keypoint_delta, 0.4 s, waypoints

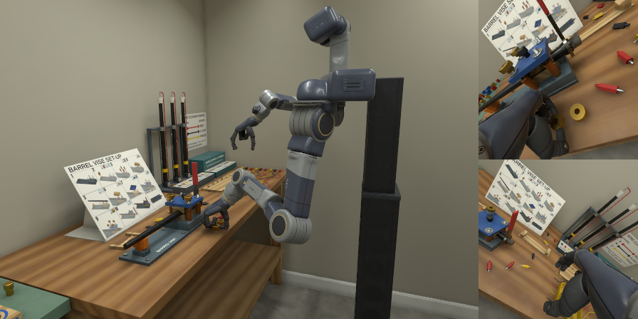R 16 226 1397, 0 100 1, -93 0 37, 69, tips 15 5 125, 24 89 126, 6 89 126, -10 40 66, -21 39 59. L -100 500 1123, 0 100 -1, 98 0 -18, 15, tips 17 -25 106, 18 -64 107, 7 -44 72, -10 -40 64, -21 -40 57. Base. Camera 501, 0 20 98, 100 2 0

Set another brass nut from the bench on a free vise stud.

R500500500t500500500i500500500m500500500r500500500l500500500 L500482499485500503514500498t501489497i502511495m500500495r500500496l501500497 B500500500
